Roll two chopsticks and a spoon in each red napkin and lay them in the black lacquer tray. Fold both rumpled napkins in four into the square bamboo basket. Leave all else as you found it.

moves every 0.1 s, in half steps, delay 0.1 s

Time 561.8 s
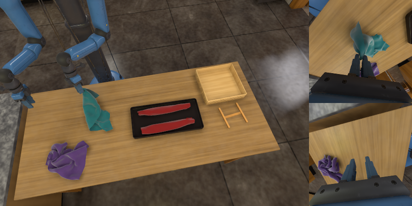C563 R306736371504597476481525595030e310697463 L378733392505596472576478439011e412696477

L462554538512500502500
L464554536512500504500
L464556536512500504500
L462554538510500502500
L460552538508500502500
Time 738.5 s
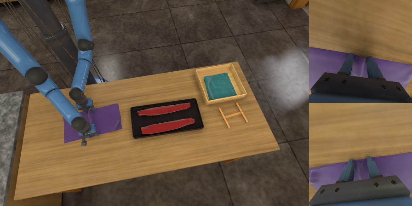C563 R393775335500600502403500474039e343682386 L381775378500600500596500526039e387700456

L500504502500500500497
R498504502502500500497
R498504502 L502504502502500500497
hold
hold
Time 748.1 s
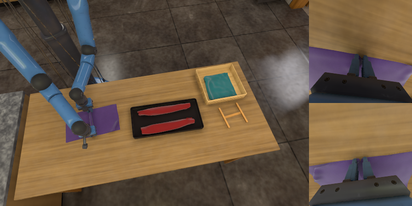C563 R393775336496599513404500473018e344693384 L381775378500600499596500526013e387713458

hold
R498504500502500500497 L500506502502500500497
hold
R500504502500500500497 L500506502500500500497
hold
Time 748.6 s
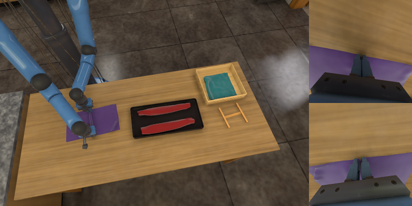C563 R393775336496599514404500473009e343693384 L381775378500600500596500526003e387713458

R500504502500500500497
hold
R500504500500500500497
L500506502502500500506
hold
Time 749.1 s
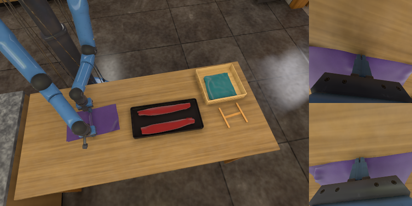C563 R393775336496599513404500473003e343693384 L381775378500600499596500527003e387713458

R500504500500500500506
hold
hold
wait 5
R500504500500500500492 L500506502500500500492
hold
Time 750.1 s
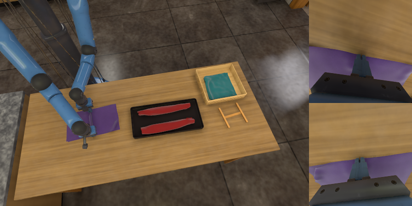C563 R393775336496599513404500473003e343693384 L381775378500600499596500527003e387713458

hold
hold
hold
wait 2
R500500500 L500500502
R500494500 L500494502
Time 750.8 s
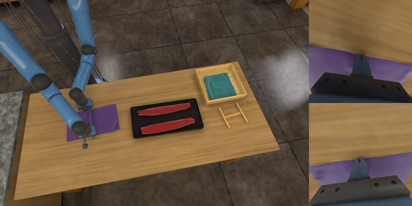C563 R393775336496599513404500473003e343693384 L381775378500600499596500527003e387713458

R500482500 L500484500
R500472500 L500474500
R498468502 L500468500
R500468502 L500468500
R500468502 L500468500
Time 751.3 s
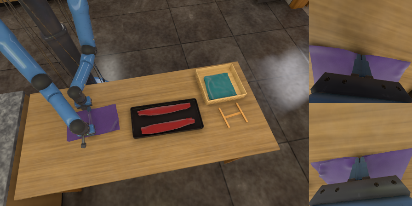C563 R393768336497599513404500473003e341695386 L381769378500600499596500527002e387713458

R500468500 L500466500
R500470500 L500468500
R500472500 L498472500
R500478502 L498478500
R500486502 L500486500
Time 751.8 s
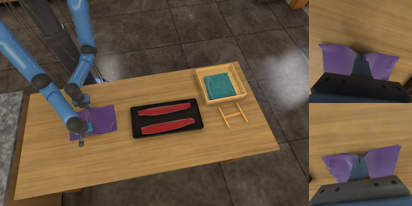C563 R393760336496599513404500473003e341697387 L381761378500600500596500527002e387713457

R500494500 L500492500
hold
hold
hold
L500500500
R500496500 L500496500
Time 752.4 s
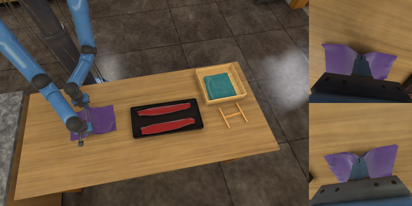C563 R393760336496599513404500473003e341696387 L381760378500600500596500527002e387712457

R500484500e500486500 L500486500e500486498
R500468500e500468500 L500470500e500468498
R500456502e500458500 L500456500e500458498
R498448502e500458500 L500448502e500456498
R498450502e500458500 L500450502e500458498
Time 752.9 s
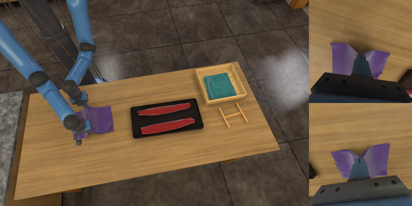C563 R393750336496599513404500473003e341689387 L381750378500600500596500527003e387704457

R500456500e500458500 L500456502e500458498
R500458500e502458498 L500458500e500458498
R500458500e502458500 L500458500e500458500
R500464500e502458500 L500464500e500458500
R500476500e502460498 L500476502e500462502
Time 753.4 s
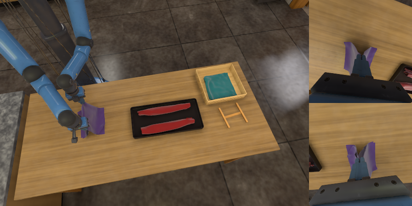C563 R393740336496599513404500473003e340679387 L381740378500600500596500527003e387695457

hold
hold
hold
hold
hold
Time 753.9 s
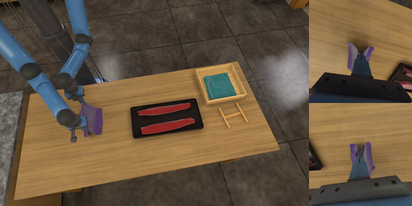C563 R393738336496599513404500473003e341674387 L381738378500600500596500527003e387691457

hold
L498498500
hold
hold
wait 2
R500492502502502498500 L504494502502500498500
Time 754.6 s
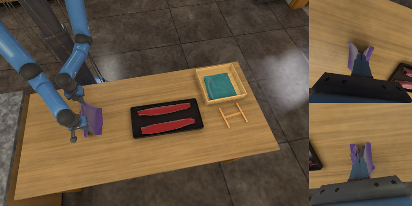C563 R393738336496599513404500473003e341674387 L381738378500600500596500527003e387690457

R500484502502504492500 L506486502502502492500
R500476502502506486500 L510476502504506486500
R500470502504510480500 L514468504506508480500
R500468504506514480500 L520466506504512480500
R502468506504516482500 L526468508504516482500
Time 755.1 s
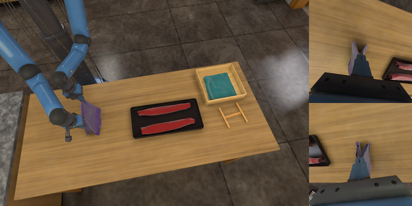C563 R393731336511598516403514481003e335678388 L384731379514599503597486520003e386690455

R504470508502520484500 L532472510502520484500
R504474512502524486500 L538472510500524486500
R504474512500524488500 L542474512500524486500
R502476512500524488500 L542476512500524488500
R502476512500526488500 L540476512500526488500
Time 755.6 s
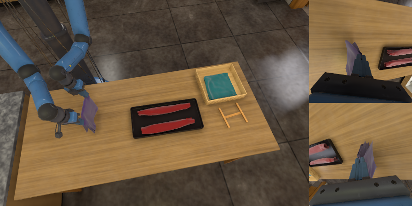C563 R394724339525596513403526499003e331682392 L393725382526597500597474501003e386691457

R502476512500526490500 L540476512500526488500
R502476514500524490500 L540476510500524488500
R504476516500526490500 L542476508500524490500
R506476518498526492500 L544476508498526492500
R508478520498526494500 L544476506498528494500
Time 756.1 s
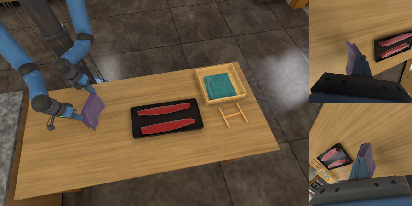C563 R394717343538593504410536524003e325688400 L406717384534594491591465476003e389693464

R508478522498526496500 L546478506498528494500
R508476522498528496500 L546478506498526494500
R508476522498528494500 L544476506498526494500
R508478522498526494500 L542478506498526494500
R508478524498526496500 L542478504498526494500
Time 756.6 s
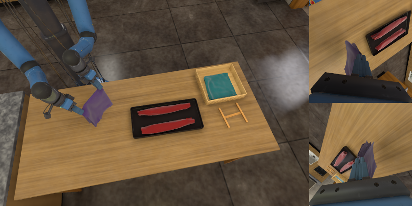C563 R397711349541591492421540546003e322691407 L418711386535592480580460455003e392694469

R508476524498526496500 L542476502498528496500
R508478526498526496500 L540478500496528496500
R508480526498528496500 L540478500496526496500
R510478526498528496500 L538478498496526496500
R510478528498526498500 L536478498498526496500
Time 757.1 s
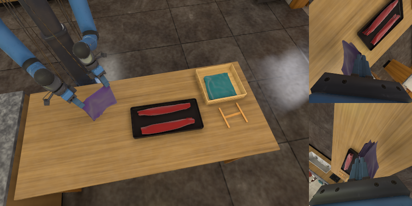C563 R398706355541589480435544562003e321692412 L428706387532590470566456439003e394695471

R508480526498526498500 L536478498498526498500
R506480524498524498500 L532480498496524498500
R506486520498518498500 L524486498498518498500
R504490512498512498500 L516490500500512498500
hold
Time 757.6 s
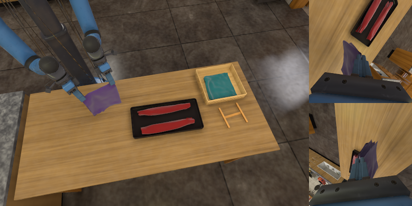C563 R401701362538588470450547573002e322693416 L437701386527589462551454427003e397694470

R500498502
hold
hold
hold
R500500500
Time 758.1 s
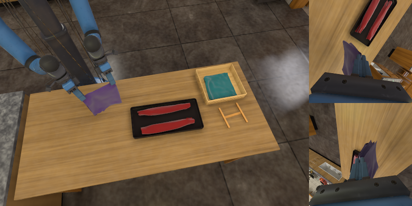C563 R401701362538587469451547573002e322693417 L437701386526589462550454427003e398694470

hold
hold
hold
hold
hold
hold
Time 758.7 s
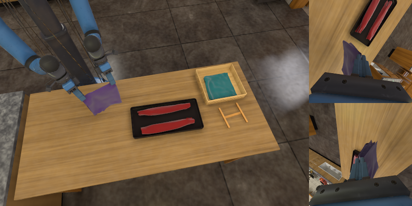C563 R401701362538587469451547573002e322693417 L437701386526589462550454427003e398694470

hold
hold
L500498502500502500500
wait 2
L500500500
hold
B500501500
B501505499
B502510498
B502514497
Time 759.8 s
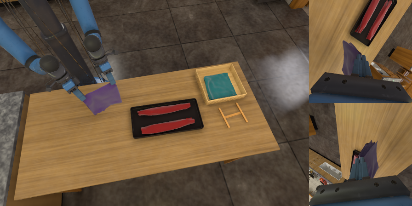C563 R401701362538587469451547574002e324693417 L438701386526589462549453426003e400694471

B503518496
B504523495
B504527493
B505531492
B506535492
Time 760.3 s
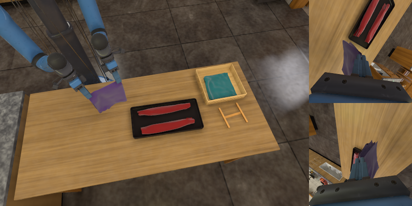C563 R410701366537587468453547574002e335693423 L447701389525589461547454425003e412694475

B507538491
B507542490
B508546489
B508549488
B509551487
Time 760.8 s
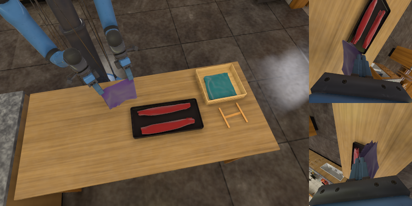C563 R427701372536587467455547576002e355693433 L465701394524589460545454423003e434694481

B509554487
B510557487
B510560486
B511562485
B511564485
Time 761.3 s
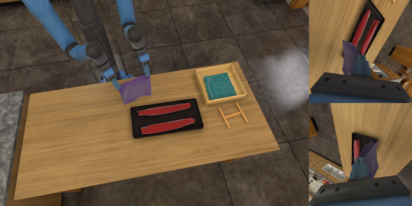C563 R451701380534587465460547578002e382693444 L490701400522589459540454421003e464694489

B512565484
B512566484
B512567484
B512568484
B512569483
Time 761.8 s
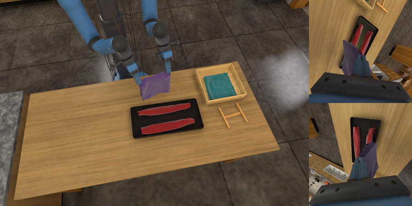C563 R479701387532587463464547581002e415693456 L519701405519589458536454419003e499694495

B512569483
B512569484
B512569484
B512568484
B512567484
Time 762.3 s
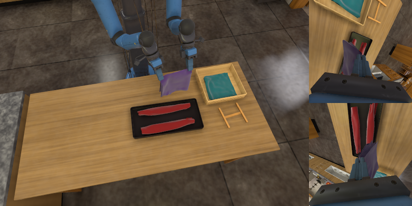C563 R506701393530587461469547583002e442693464 L547701408517589457531454417003e528694499

B511565484
B511564484
B511563485
B511561485
B510559486
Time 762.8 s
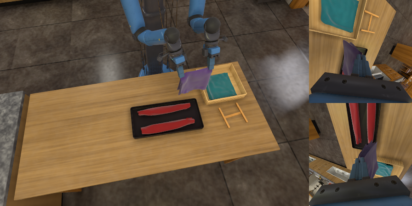C563 R537701397527587460474547584002e481693473 L579701410514589456525454415003e569694501

B510557487
B509554487
B509550487
B508547488
B507545490
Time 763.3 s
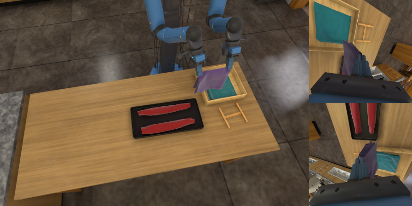C563 R558701399525587458478547586002e503693476 L601701409511589455522454414003e592694501

B507541491
B507537491
B506533492
B504530493
B504525494
